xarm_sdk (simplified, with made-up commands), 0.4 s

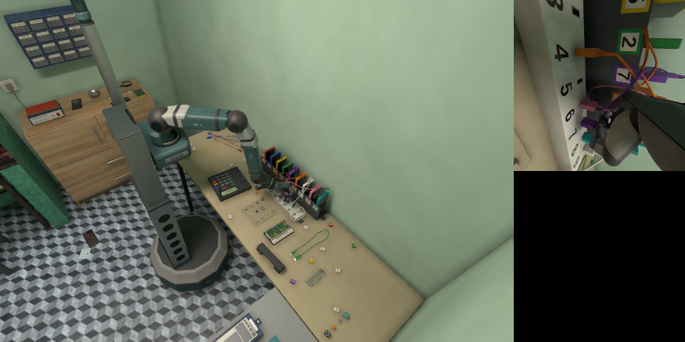R 510 -432 61, 5 -77 -63, 100 8 -1, 0, tips 18 40 105, 20 49 106, 6 44 71. Base. Camera -174 -1052 1249, 41 55 -73, 82 -58 1
arm.set_servo_cartesian([509.8, -431.6, 61.2, -179.2, 50.9, 95.1])
arm.set_gripper_position(0)
arm.move_thumb(18.0, 40.5, 105.1)
arm.move_index(19.7, 49.0, 106.3)
arm.move_middle(6.5, 43.9, 70.5)
base.move(0.0, 0.0, 0.0)

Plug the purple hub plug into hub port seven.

arm.set_servo_cartesian([507.4, -429.7, 51.8, -178.4, 50.5, 95.5])
arm.set_gripper_position(5)
arm.move_thumb(21.3, 62.6, 88.6)
arm.move_index(24.5, 29.0, 89.2)
arm.move_middle(6.5, 44.0, 66.5)
